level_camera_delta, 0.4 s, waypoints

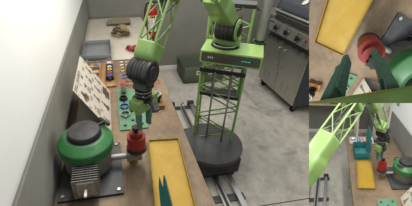R -43 628 808, 0 100 0, -65 0 -76, 43. Base. Camera 842, 0 54 84, 100 0 0

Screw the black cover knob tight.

R466505497500500499501 B500500499
